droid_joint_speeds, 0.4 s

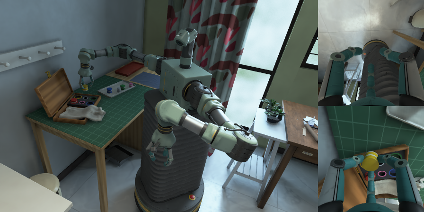R joints 95 68 -99 74 -121 99 49, 507 -554 96, 8 -4 -100, -29 95 -7, 35, tips 0 -27 146, 21 13 146, -22 13 146. L joints 99 81 -82 130 -123 126 -15, 325 380 175, 0 0 -100, 93 -37 0, 48, tips 0 32 146, 28 -16 147, -28 -16 147. Torso joints 290. Base. Camera 656 945 817, -40 -76 -51, -91 42 8

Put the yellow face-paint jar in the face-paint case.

[-0.17, -0.30, 0.02, -0.44, 0.12, -0.16, -0.06, 0.86, 0.000, 0.000, 0.000, 0.000, 0.000, 0.000, 0.000, 0.000, 0.000, 0.00, 0.00, 0.00, 0.01, 0.00, 0.00, 0.01, 0.66, 0.000, 0.000, 0.000, 0.000, 0.000, 0.000, 0.000, 0.000, 0.000, 0.001, 0.000, 0.000, 0.000]
